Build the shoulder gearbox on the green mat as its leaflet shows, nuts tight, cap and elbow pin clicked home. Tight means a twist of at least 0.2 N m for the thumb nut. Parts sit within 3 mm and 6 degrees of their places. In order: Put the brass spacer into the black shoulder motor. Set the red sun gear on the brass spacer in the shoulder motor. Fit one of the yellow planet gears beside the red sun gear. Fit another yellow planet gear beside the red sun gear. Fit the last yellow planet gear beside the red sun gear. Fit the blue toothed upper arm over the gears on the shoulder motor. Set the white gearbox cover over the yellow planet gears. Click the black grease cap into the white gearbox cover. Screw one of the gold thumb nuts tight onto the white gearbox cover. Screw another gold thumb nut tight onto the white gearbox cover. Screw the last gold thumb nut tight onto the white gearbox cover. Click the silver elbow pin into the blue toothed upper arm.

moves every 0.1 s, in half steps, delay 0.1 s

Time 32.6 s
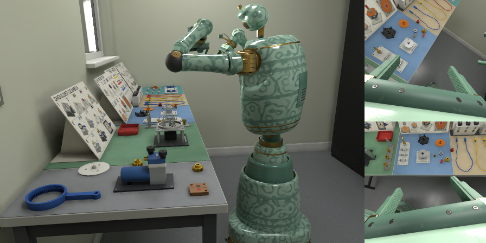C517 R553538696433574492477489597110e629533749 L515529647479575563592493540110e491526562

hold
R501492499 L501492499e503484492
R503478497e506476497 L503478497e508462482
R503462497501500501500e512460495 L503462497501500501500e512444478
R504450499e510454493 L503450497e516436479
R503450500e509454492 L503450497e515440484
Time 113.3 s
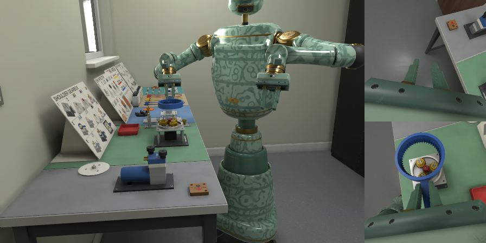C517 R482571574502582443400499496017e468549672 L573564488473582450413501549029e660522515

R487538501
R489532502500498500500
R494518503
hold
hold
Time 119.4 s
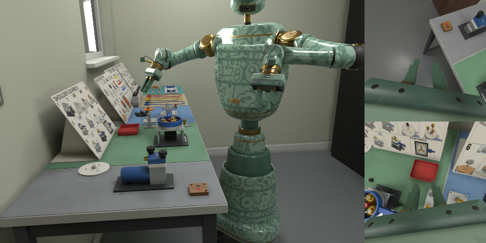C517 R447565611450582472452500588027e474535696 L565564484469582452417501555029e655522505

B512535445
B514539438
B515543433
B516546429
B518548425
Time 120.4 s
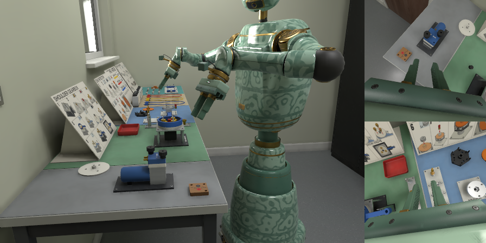C517 R468565638442582502503500600027e534535698 L504564468449582475457501590029e595522442

B518548425
B516546429
B515543434
B514539440
B512535446
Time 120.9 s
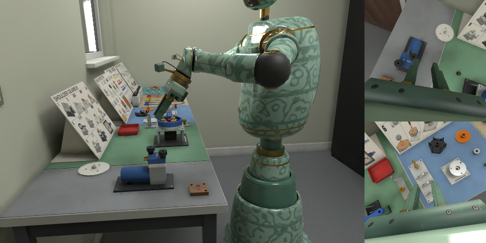C517 R484565646445582517530500595027e564535686 L473564473444582490483501599029e552522423

B511530453
B509525461
B506520470
B504514479
B503508488
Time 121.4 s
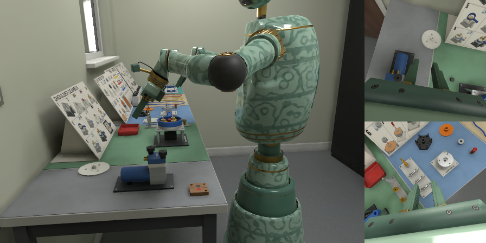C517 R493565649448582525544500590027e580535675 L456564479443582498498501600029e524522418

hold
hold
hold
hold
hold
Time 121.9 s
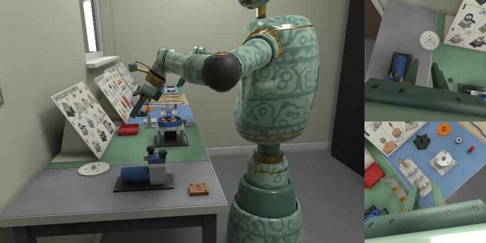C517 R494565649449582526546500589027e581535673 L454564480443582499499501600029e520522417

hold
hold
L484516501500502500504
L466534502500506500500
L450548503501508499500
L439558502500510497500
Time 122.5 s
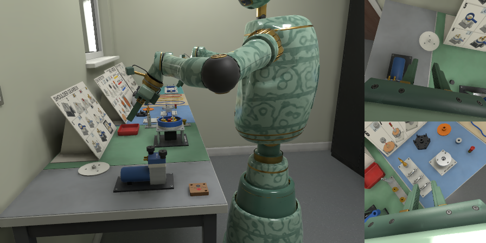C517 R494565649449582526546500589027e581535673 L451568481443582500501501600033e519524419

L436564502500510500500
L435566503500510500500
L433564502500510500500
L433564502500510500500
L436564502500510500500
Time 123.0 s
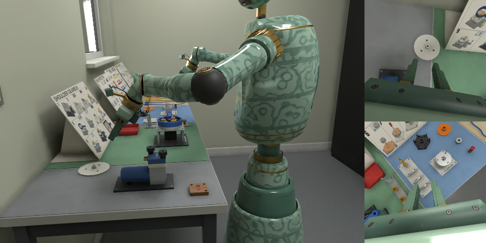C517 R494565649449582526546500589027e581535673 L433586482445584505511500599033e513533427

L440560504500510500500
L452548501501508501500
L467532500501506501500
L483514499
hold
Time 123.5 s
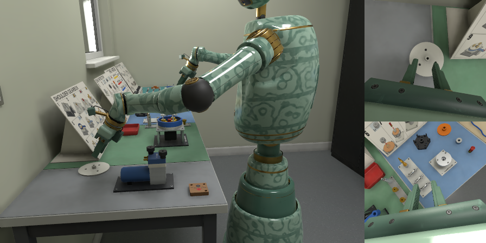C517 R494565649449582526546500589027e581535673 L418600482447584510519500598033e506540437

hold
hold
L490518510
L480538516
L478542515499498501500
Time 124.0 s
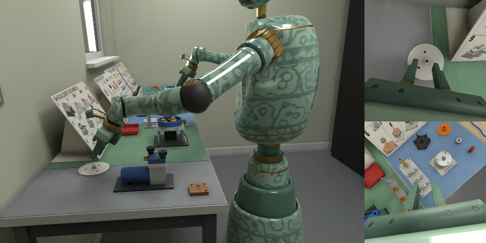C517 R494565649449582526546500589027e581535673 L416603484447584511519500598033e505541439

L481538512
L487534507
L493528501
L497516500
hold
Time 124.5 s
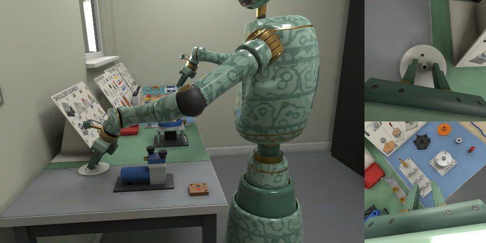C517 R494565649449582526546500589027e581535673 L412613486446584510518500598033e502546447

hold
hold
L500500500501500501466
hold
L503498500500500500500
hold
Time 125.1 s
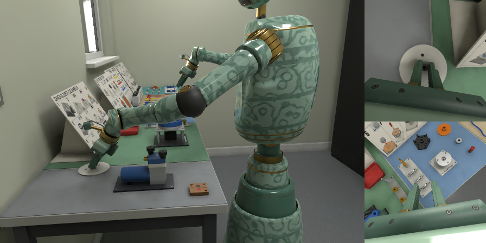C517 R494565649449582526546500589027e581535673 L412613486446583510518500598014e503546448

L500498500
hold
hold
L510476505
L524454514500502500500
L546442526
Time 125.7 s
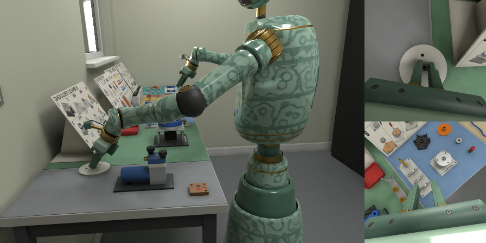C517 R494565649449582526546500589027e581535673 L413611487446583510518500598014e503546446

L564440536500502500500
L572438542500504500500
L575438545
L575440545500504497500
L576440544
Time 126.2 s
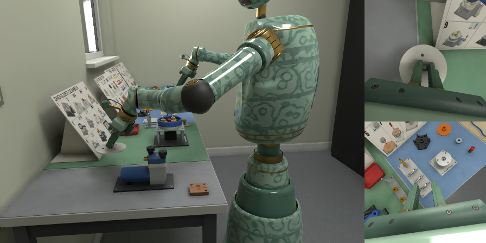C517 R494565649449582526546500589027e581535673 L430595496445583511520500598014e507540436

L578442548501502499500
L577446551500502500500
L577454554499504499500
L579460558
L581470564501504499500
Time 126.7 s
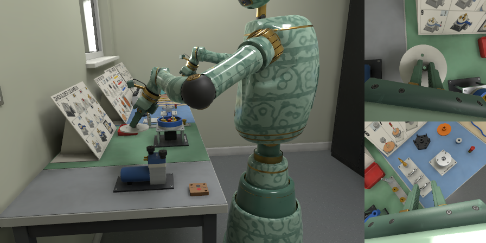C517 R494565649449582526546500589027e581535673 L453579510446583513523500597014e506537436

L583480568500504500500
L578490572500504500500
L575498578
L569504583499504499500
L561510586
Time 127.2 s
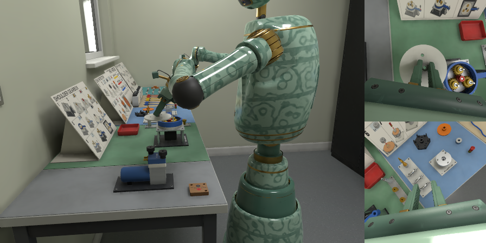C517 R494565649449582526546500589027e581535673 L472576527446583515526500597014e500540447

L551516590500504500500
L539518589
L529514575
L519510553501502499500
L509504527
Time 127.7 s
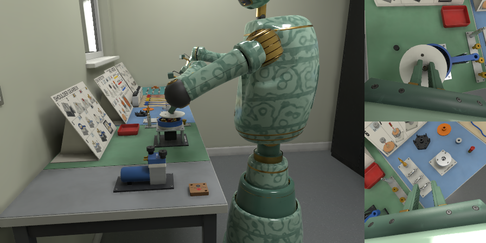C517 R494565650449582526546500589027e581535673 L485580550447583515528500596014e494545473

hold
L501500499
L501500499
hold
L496498501
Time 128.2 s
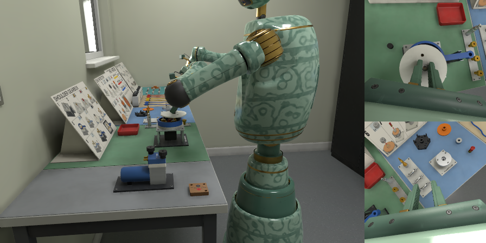C517 R494565649449582526546500589027e581535673 L486580553447583516529500596014e494546476

L491500503
L493502504
L493500504
L493500504501502501500
L491500505
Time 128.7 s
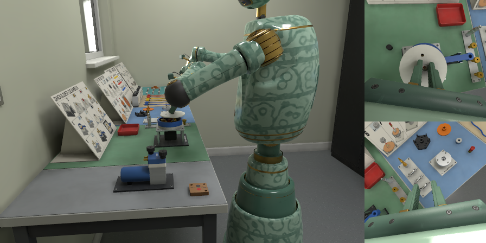C517 R494565650449582526546500589027e581535673 L484581555447583517529500596014e494546477

L490500504
L491500503
L493502504
L493502504
L496504501
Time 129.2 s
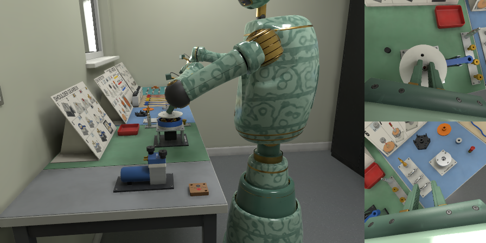C517 R494565650449582526546500589027e581535673 L482581556447583517530499595014e494546477

L500508500
L500510500
L500510500
L501510499
L501510499
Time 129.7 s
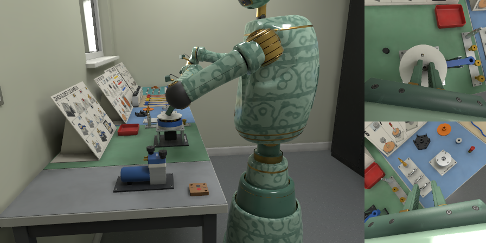C517 R494565650449582526546500589027e581535673 L481584556447583517530499595014e494547477

L501510499
L501508499
L501504499
hold
hold
L500502500500500500511
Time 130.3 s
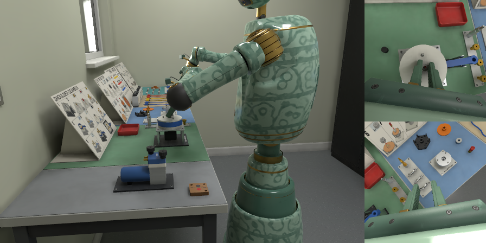C517 R494565650449582526546500589027e581535673 L481586556447583517530499595014e495548476

hold
hold
hold
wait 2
L500478497
L497458491500502500515
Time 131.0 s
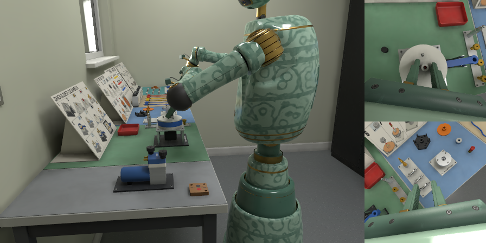C517 R494565649449582526546500589027e581535673 L481586556447583517530499595025e495548476

L488454470500508500500
L475462444499516499500
L469472425499520499500
L465484418500522500500
L466506422500524500500
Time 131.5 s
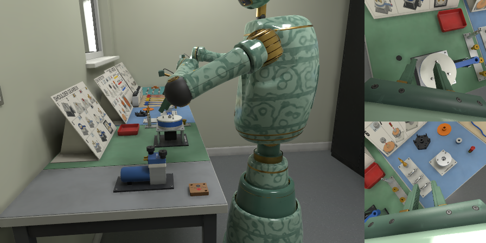C517 R494565649449582526545500589027e581535673 L475576543450583523542500591040e494541462

L469530428499526499500
L472554438500524500500
L479572448500520500500
L485580457500520500500
L486578464500520500500
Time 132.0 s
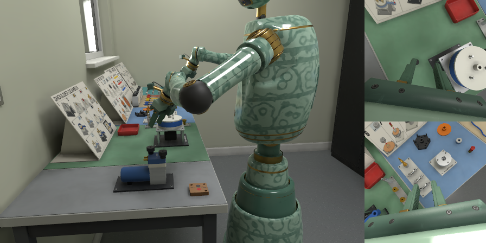C517 R494565649449582526546500589027e581535673 L467589526457584533560500580040e506542439

L490562471500516500500
L495544480500510500500
L498524489500506500500
L500506497
hold
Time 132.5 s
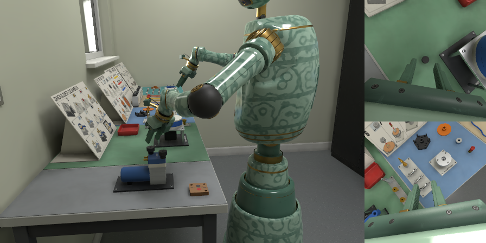C517 R494565649449582526546500589027e581535673 L465602520461584537569500572040e512544433

hold
L494518511
L487538521500498503500
L485542522
L488538517
L493534510
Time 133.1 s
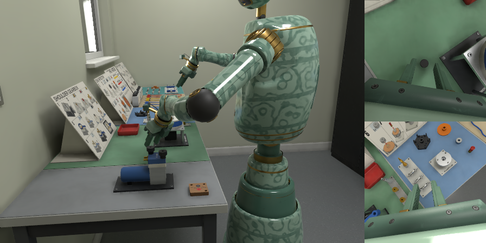C517 R494565650449582526546500589027e581535673 L463608524460584537568500573040e511548437

L496528504
L497514503
L500504500
hold
hold
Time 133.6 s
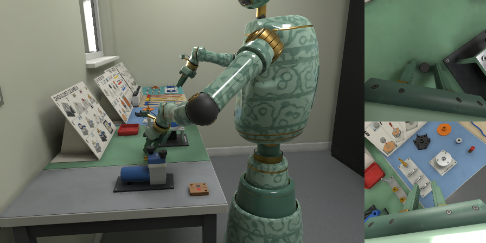C517 R494565649449582526546500589027e581535673 L461614525460584537568500573040e510551440

L500498500500500500460
hold
hold
hold
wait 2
L503476503
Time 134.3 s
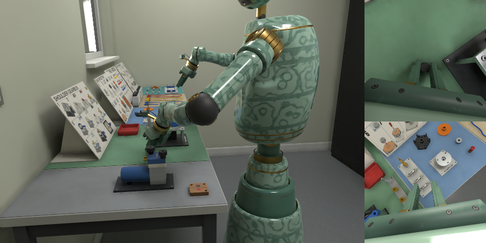C517 R494565649449582526546500589027e581535673 L461614525460584537568500573021e510551440

L505450509
L511430517500502500500
L515416525
L517410527500504500500
L520408530
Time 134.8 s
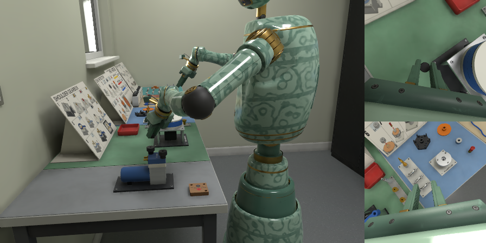C517 R494565649449582526546500589027e581535673 L464597529460583538569501572021e508546440

L521410535501504499500
L525418542
L533440556499504499500
L541466571e465504565
L547494577500504500500
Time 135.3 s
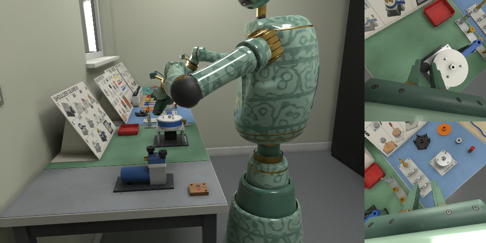C517 R494565649449582526546500589027e581535673 L473577543462584539572500570021e498539450

L547514574
L538520558500502500500
L526516539500502500500
L513508520
hold
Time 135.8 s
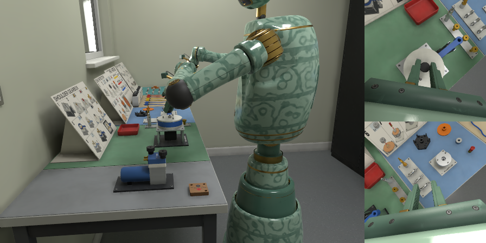C517 R494565650449582526546500589027e581535673 L481580557462584540573500568021e495544463

hold
hold
L500500500
L501504499
L503508497501502499500
L503510497
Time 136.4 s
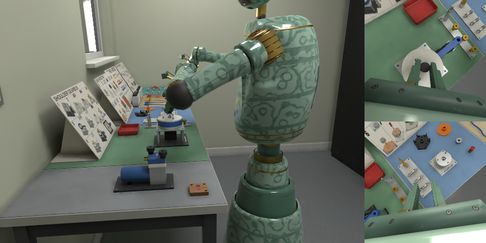C517 R494565650449582526546500589027e581535673 L481581557462584540573500568021e495544464

L501510499
L501510499499500499500
L501510499
L501510501
L500510500
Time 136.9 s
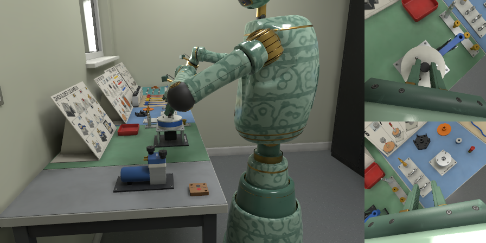C517 R494565650449582526546500589027e581535673 L482584557464584540574499568021e496546463

hold
hold
hold
L501504499
L501506499
L501508499
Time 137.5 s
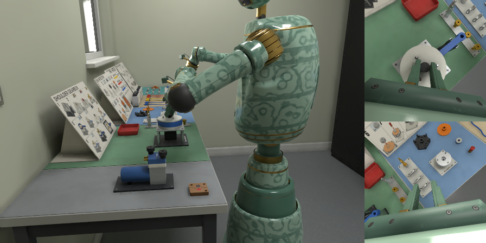C517 R494565649449582526546500589027e581535673 L482585557463584541574499568021e497547463

L501512499
L500514500
L500516500
hold
L500514500
L500508500
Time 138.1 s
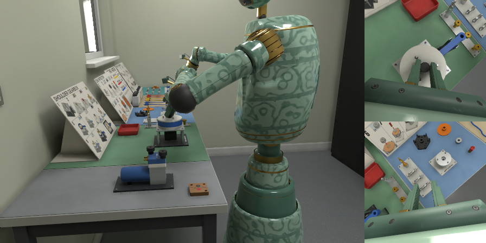C517 R494565649449582526546500589027e581535673 L482585557463583541574500568021e497547463

L501504499
L501502499
hold
hold
L500502500500500500510
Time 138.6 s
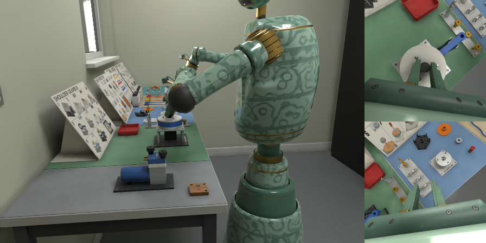C517 R494565650449582526546500589027e581535673 L482585557463584541574499568021e497547463

L500502500500500500507
hold
hold
hold
hold
hold
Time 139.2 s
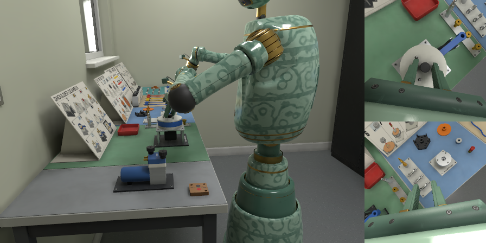C517 R494565649449582526546500589027e581535673 L482586557463584541574499568028e497547463

hold
hold
R489514483496498493517 L501476499
R474530464493496484500 L497454491500498500500
R461544449491492478500 L487448466500488500500
R454552439488490473500 L478450438500478500500
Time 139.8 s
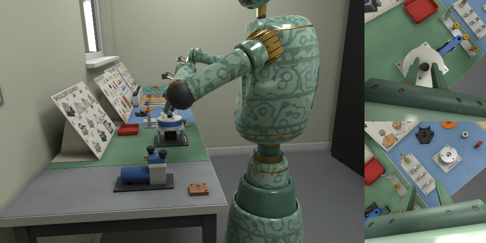C517 R490570645455587522544500590044e576539671 L481579555462584540572500569028e495544462

R453554432488492470500 L473450421500472500500
R453554432490492471500 L469452414500472500500
R453554435490490471500 L468458410500470500500
R454552436490490471500 L468466407499470501500
R454552436490492471500 L469478403499468501500
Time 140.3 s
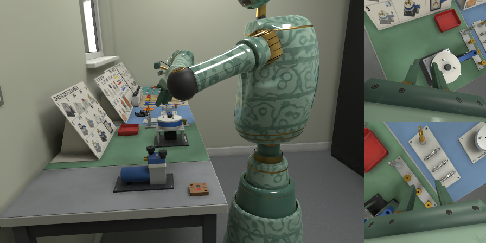C517 R475587625483598507535500594044e547548653 L472566530452583528550500587028e498531444

R457550439491492473500 L467486400500468500500
R466538452494492479500 L467492400500470500500
R477526467496496487500 L468498401499470501500
R489512483497498494500 L470498400499470501500
L470498400499470501500
